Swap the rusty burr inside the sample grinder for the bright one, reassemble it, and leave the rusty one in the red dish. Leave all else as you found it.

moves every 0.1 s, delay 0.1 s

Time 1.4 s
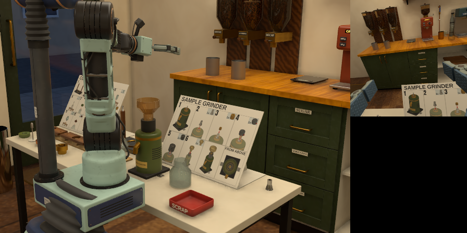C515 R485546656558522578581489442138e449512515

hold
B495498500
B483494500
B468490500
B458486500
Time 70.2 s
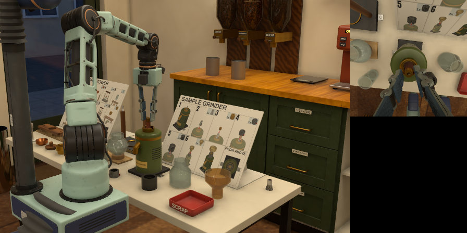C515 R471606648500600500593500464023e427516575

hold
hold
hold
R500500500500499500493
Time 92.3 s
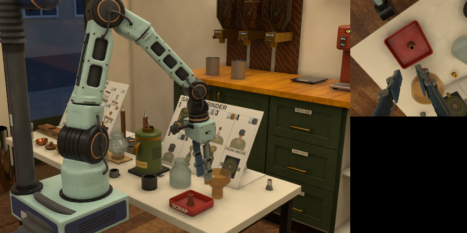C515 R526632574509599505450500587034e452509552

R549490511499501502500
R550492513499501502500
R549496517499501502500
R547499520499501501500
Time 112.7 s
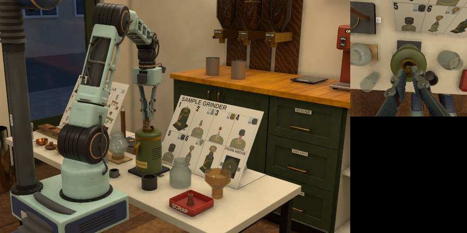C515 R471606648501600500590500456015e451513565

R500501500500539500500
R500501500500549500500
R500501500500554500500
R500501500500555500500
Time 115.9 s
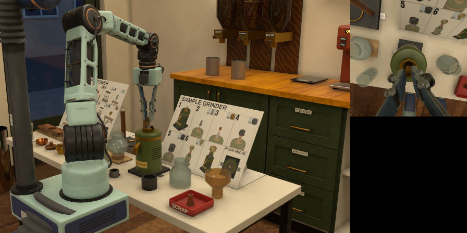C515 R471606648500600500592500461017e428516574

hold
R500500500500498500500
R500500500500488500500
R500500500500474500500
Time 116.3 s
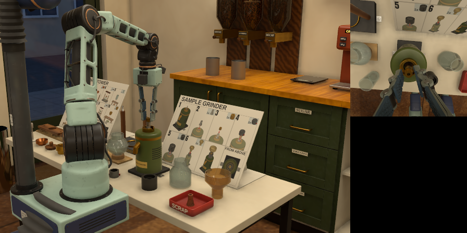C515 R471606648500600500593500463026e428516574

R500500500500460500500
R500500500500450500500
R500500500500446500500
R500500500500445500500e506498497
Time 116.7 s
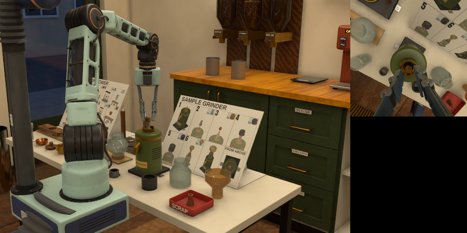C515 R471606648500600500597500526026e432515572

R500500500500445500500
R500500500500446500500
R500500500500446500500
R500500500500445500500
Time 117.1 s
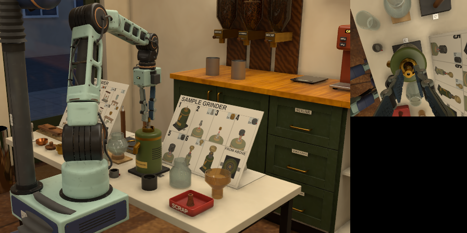C515 R471606648501600500547500588026e435514571

R500500500500444500500
R500499500500445500500
R500500500500445500500
R500500501500446500500
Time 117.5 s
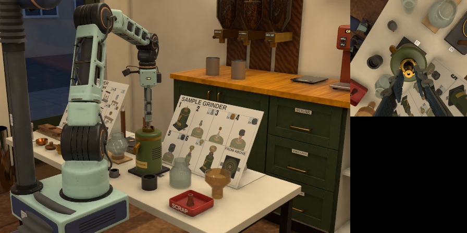C515 R471606648501600500466500594026e439513569

R500500500500445500500
R500500500500445500500
R500500500499445500500
R500500500499446499500
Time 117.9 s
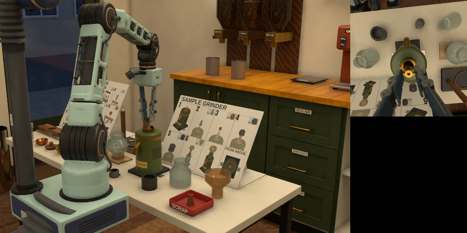C515 R471606648500600500407500537026e442513568

R500500500500446500500
R500500500500445500500e503500498
R500500500500445500500
R499500500500445500500
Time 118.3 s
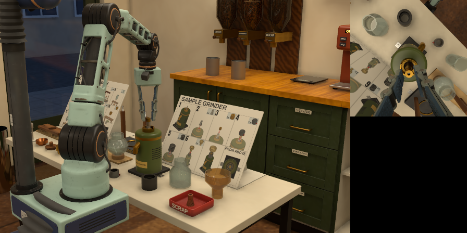C515 R471606648501600500410501457026e444513567

R500500500500445500500
R500500500500446500500
R500500500500446500500
R501500500500446500500
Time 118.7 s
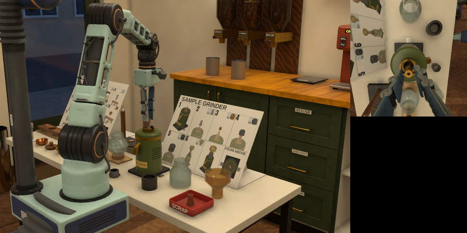C515 R471606648500600500472500404026e447513566

R500500500500446500500
R500500500500445499500
R500500500500445499500
R500500500499447500500
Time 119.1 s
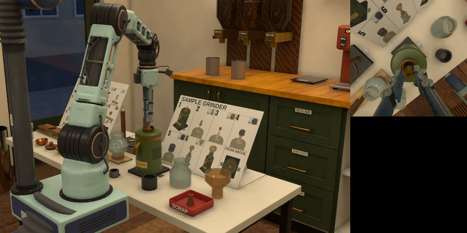C515 R471606648501600500551500414026e450513565

R500500500499455500500
R500501500500467500500
R500501500500482500500
R500500500
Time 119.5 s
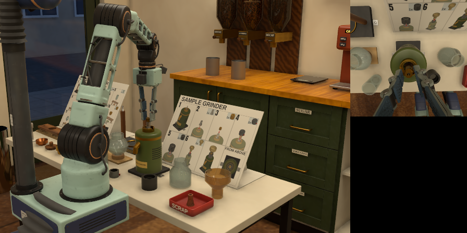C515 R471606648501600500591499459026e453514565

hold
R499500500500500500483
R500500500
hold
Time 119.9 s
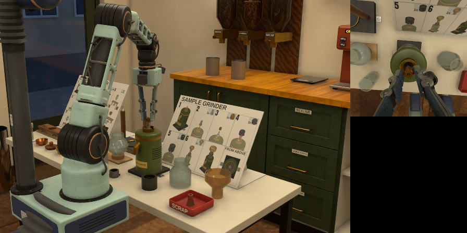C515 R471606648501600500592499460021e453514565

hold
hold
R500500500500500500493
hold
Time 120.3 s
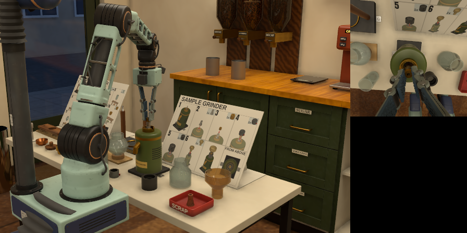C515 R471606648501600500592499460015e453514565

hold
R500500500500513500500e495499501
R500500500501527500500
R500500500501540500500
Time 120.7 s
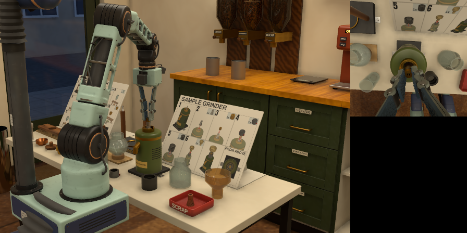C515 R471606648501600500586499448015e451513566

R500500500500550500500
R500500500500554501500
R500500500500554500500
R500500500500555500500
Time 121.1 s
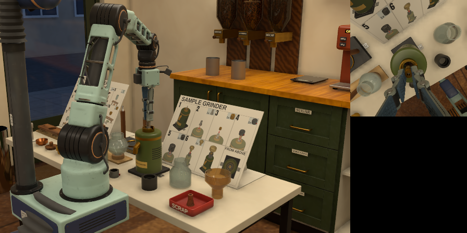C515 R471606648500600500528500404015e449513566

R500500500500554500500
R500500500501555500500
R500500500501554500500
R500500500500555500500
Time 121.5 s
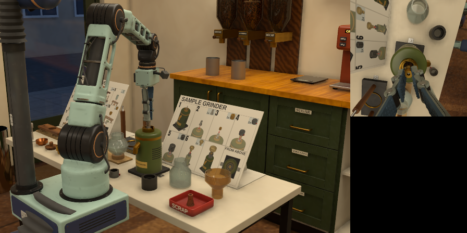C515 R471606648500600500448500415015e446513567

R500500501500555500500
R500500501500554500500
R500500501500555500500e490501503
R500500501500554500500
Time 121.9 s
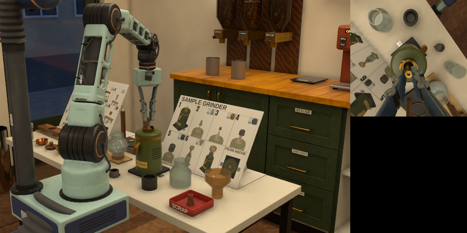C515 R471606648500600500402500481015e443513568

R500500501501554500500
R500500501501555500500
R500500501500555500500
R500500501500555500500
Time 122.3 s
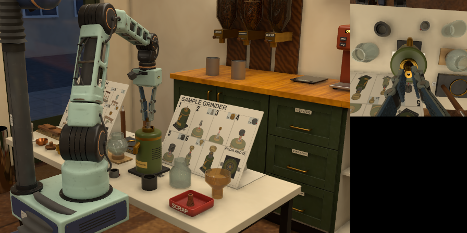C515 R471606648500600500420500560015e440514569

R500500501501554500500
R500500500501554500500
R500500500500554500500
R500500500500555500500
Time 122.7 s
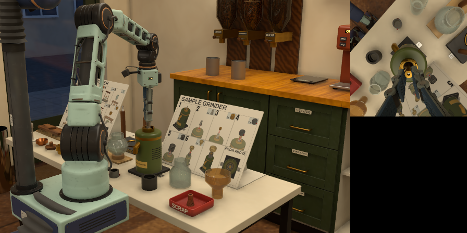C515 R471606648500600500489500599015e437514570

R500500500500555500500
R500500500500554500500e489502504
R500500500500555500500
R500500500500555500500
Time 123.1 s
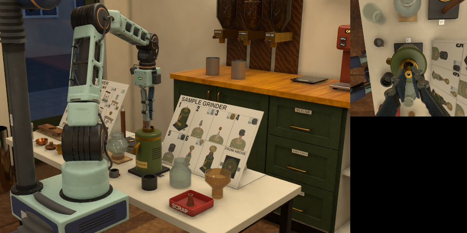C515 R471606648500600500566500575015e433515572

R500500500500555500500
R500500500500555500500
R500500500500553500500
R500500500500544500500
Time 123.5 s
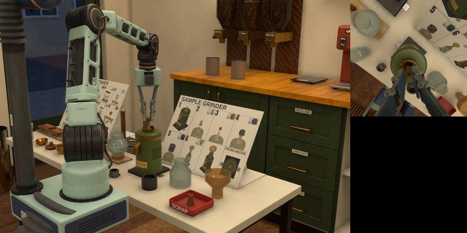C515 R471607648500600500600500502015e430516574

R500500500500533499511
R500500500500518499500
R500500500500506500500
hold
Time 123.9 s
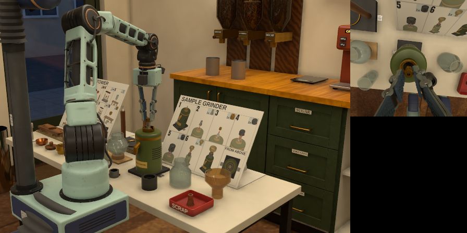C515 R471606648501600500592499462026e428516574

R500500500500497500500
R500500500500487500500
R500500500500474500500
R500500500500460500500
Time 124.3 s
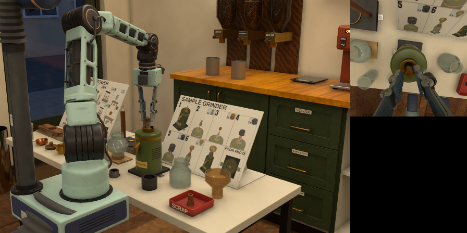C515 R471607648501600500597499474026e429516574

R500500500500451500500
R500500500500447500500
R500500500500446500500
R500500500500445500500
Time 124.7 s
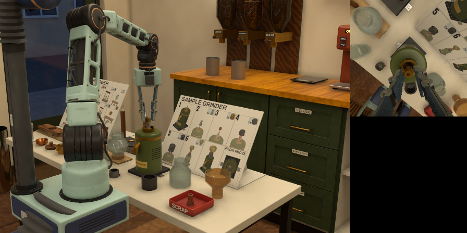C515 R471607648501600500589499546026e433515572

R500500500500445500500
R500500500500445500500e505499498
R500500500500446500500
R500500500500446500500
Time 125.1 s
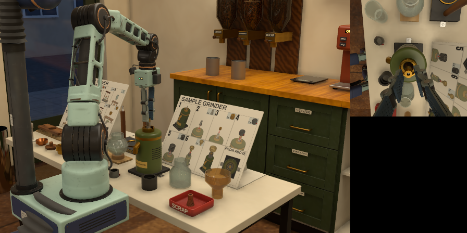C515 R471607648500600500525500597026e436514570

R500500500500445500500
R500500500500445500500
R500500500499445499500
R500500500499446500500
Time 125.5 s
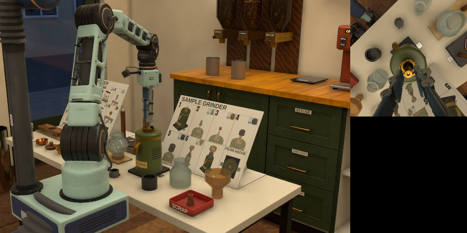C515 R471607648500600500445500584026e440513569

R500500500500445500500
R500500500500445500500
R500500500500446500500
R500500500500446500500
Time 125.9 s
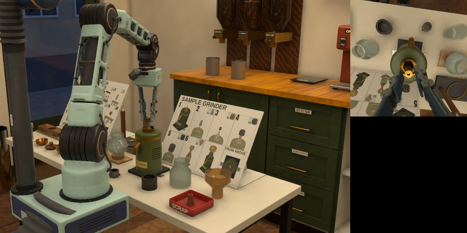C515 R471607648501600500401501516026e443513568

R500500500500445500500
R500500500500445500500
R500500500500445500500
R500500500500446500500e503500499
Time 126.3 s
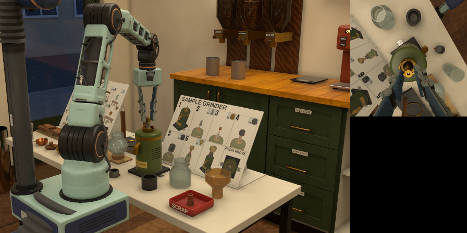C515 R471607648500600500422500437026e446513567

R500500500500445499500
R500500500500445499500
R500499499499445500500
R500500500499446500500
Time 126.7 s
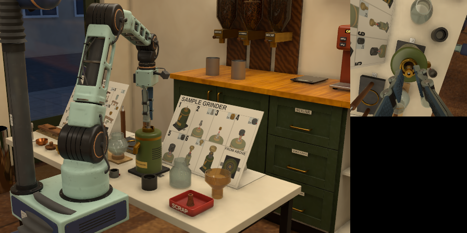C515 R471606648501600500494500400026e448513566

R500501501500446500500
R500500500500445500500
R500500500500447500500
R500500500500456500500
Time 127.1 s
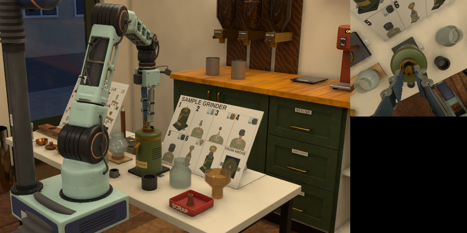C515 R471606648501600500570500429026e451513566

R500500500500468500500
R500500500500482500500
hold
hold
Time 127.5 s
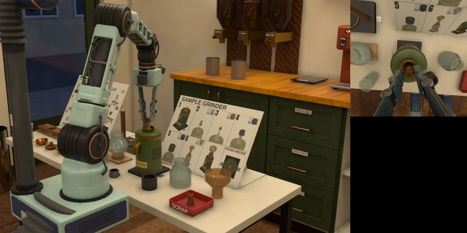C515 R471606648501600500593499462026e453514565

R500500500500500500483
hold
hold
hold
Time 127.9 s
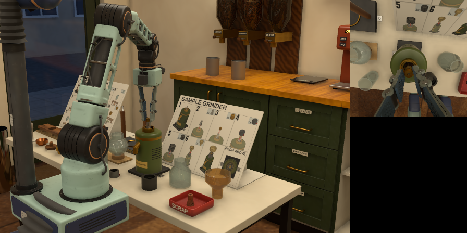C515 R471607648501600500593499462016e453514565

hold
R500500500500500500493
hold
hold
R500500500500513500500
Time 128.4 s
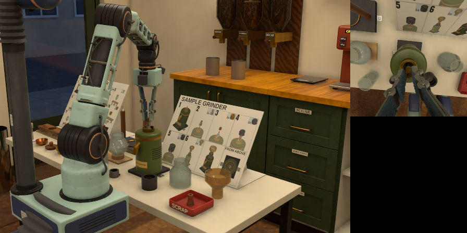C515 R471607648501600500593499462015e453514565

R499500500500527500500
R499500500500540500500
R499500500500549500500
R499500500500553500500
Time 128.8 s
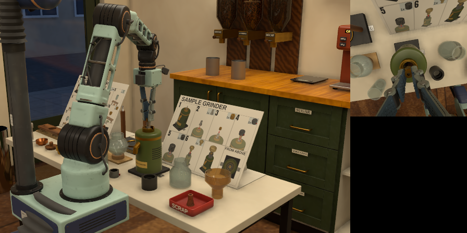C515 R471607648501600500566500425015e451513566

R499500500501554500500e490499502
R499500500501554500500
R499500500500554500500
R500500500500553500500
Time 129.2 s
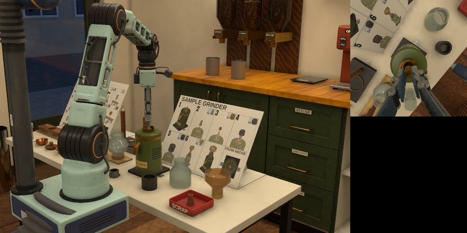C515 R471607648501600500490500401015e447513567

R500500500500553500500
R500500500500554500500
R499500500501554500500
R500500500501554500500
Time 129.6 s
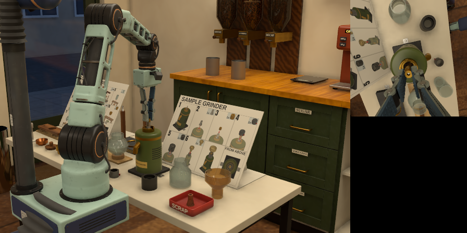C515 R471607648501600500421500439015e445513567

R500500500500554500500
R500500501500554500500
R500500501501554500500
R500500500501554500500
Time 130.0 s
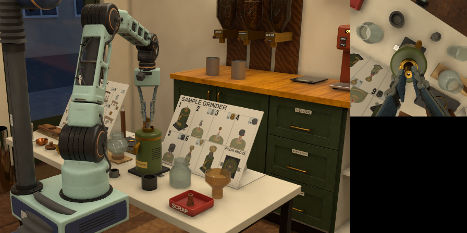C515 R471607648501600500401501516015e442513568

R500500500501554500500e490501503
R500500500500554500500
R500500501500554500500
R500500500501554500500
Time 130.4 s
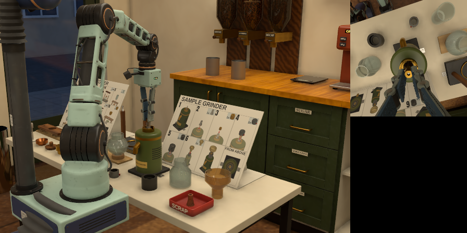C515 R471607648501600500445501583015e439514570

R500500500501553500500
R500500500500553500500
R500500500500554500500
R500500500501554500500
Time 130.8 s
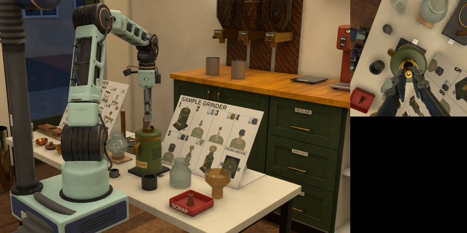C515 R471607648501600500522500597015e436514571

R500500500501555500500
R500500500500554500500
R500500500500553500500
R500500500500554500500e488502505
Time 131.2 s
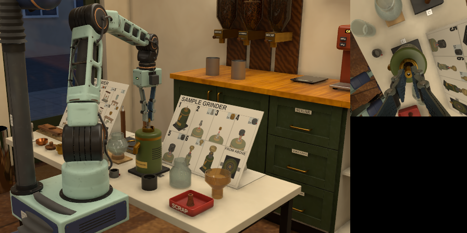C515 R471607648500600500587500550015e433515572

R500500500500553500500
R500500500500547500500
R500500500500540500500
R500500500500530500500e490504504
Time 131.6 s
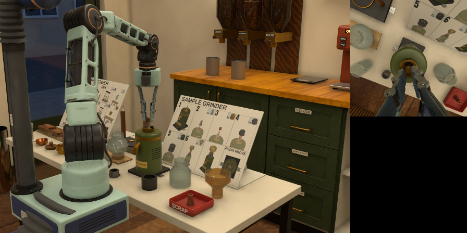C515 R471607648500600500598500478015e428516574

R500501500500523500500e478510511
R500501500500518500500e469515517
R500501500500515499500e467518519
R500501500500512499500e472519518
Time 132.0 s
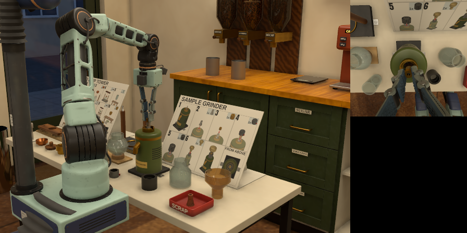C515 R471607648500600500585500447015e417522580

R500500500500509499500e477518515
R500500500500505499500
hold
R500500500500500500500
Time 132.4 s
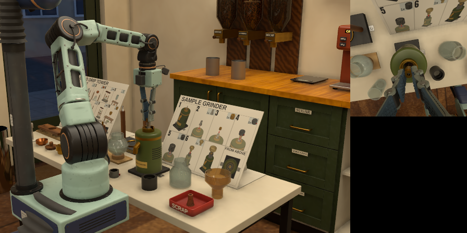C515 R471607648501600500578500438015e411526584

hold
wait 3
R500500500500500500519
hold
hold
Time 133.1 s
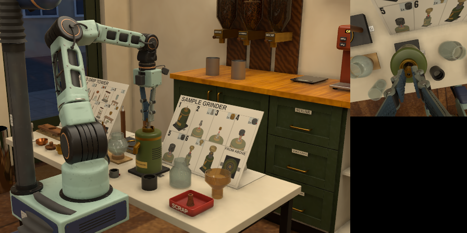C515 R471607648501600500578500438026e411526584

hold
R500499500500499500500
R500492500500498500500e498502501
R499484499500495500506e495502501
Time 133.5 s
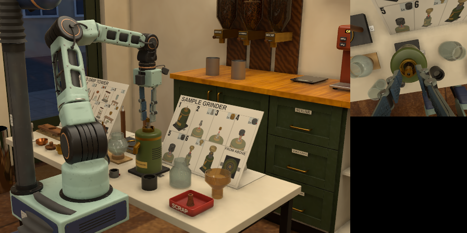C515 R471605648501600501579500439034e411526584

R491479496500482500500e496494491
R482479493500467500511
R475488490499457500500
R470500488499452500505
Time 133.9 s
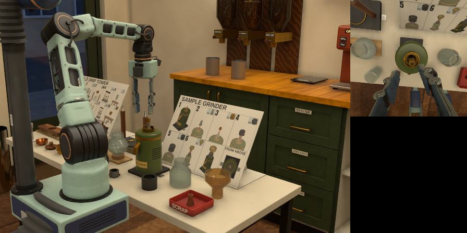C515 R464598645501600501598500479045e410521576

R469511488500451500500
R471517488500451500505
R474522490499451500500
R476526491499451500500
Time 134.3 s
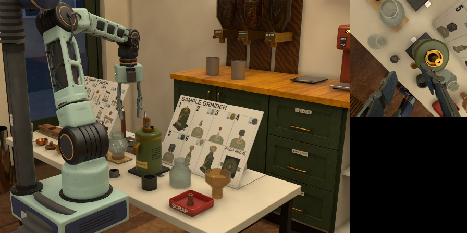C515 R451605641501600500586499551055e413514564

R479528492500451500500e506495491
R482530493500451501500
R484533494500453500500
R486537495500457500503
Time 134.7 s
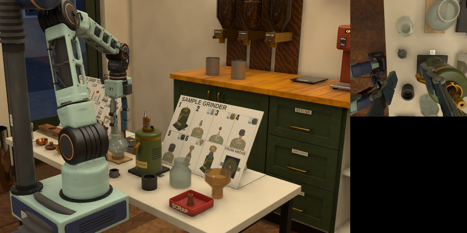C515 R443618637500600500529500596055e415512562

R486543495500472501500
R489550496500488501500
R493548497
R496541498
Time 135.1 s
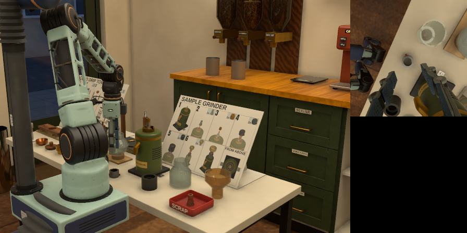C515 R438639636500600499503501600058e413517570

R499529499e492511516
R500519500501500500500e494508511
R499510500e498503505
hold
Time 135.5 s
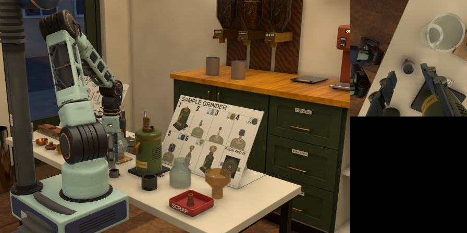C515 R437648635500600500503500600058e411520575

R500500500
hold
hold
R501506500
R501513500
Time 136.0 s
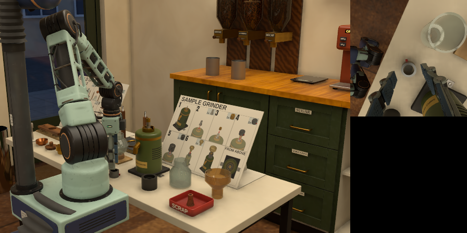C515 R437649635500600500503500600058e411521576

R501516500
R500514500
R500508500
R500502500
